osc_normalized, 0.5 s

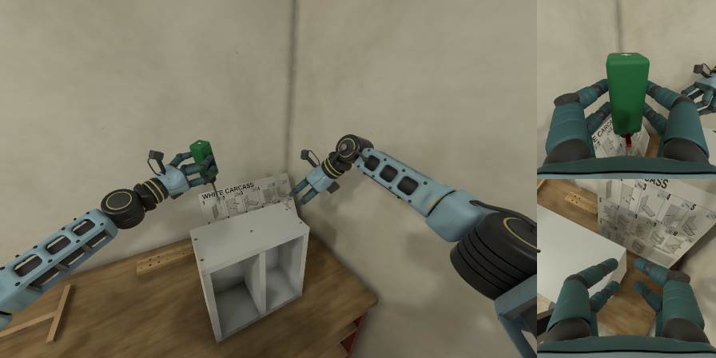R 693 -103 347, 34 51 -79, 83 -56 0, 20, tips 18 -18 131, 19 18 131, -19 18 131, -19 -19 131. L 686 175 466, 78 -60 19, -60 -80 -5, 35, tips 18 25 130, 19 -26 131, -19 -26 131, -19 25 130. Base. Head -1 27. Camera 148 0 681, 89 -1 -45, -1 -100 0

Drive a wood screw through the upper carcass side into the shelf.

[-0.001, -0.002, 0.000, 0.000, 0.000, 0.000, 0.65, 0.000, 0.000, 0.000, 0.000, 0.000, 0.000, 0.000, 0.000, 0.000, 0.000, 0.000, 0.000, -0.441, -0.550, 0.314, 0.161, 0.183, -0.424, 0.64, 0.000, 0.000, 0.000, 0.000, 0.000, 0.000, 0.000, 0.000, 0.000, 0.000, 0.000, 0.000, 0.000, 0.000, 0.000, 0.000, 0.000]
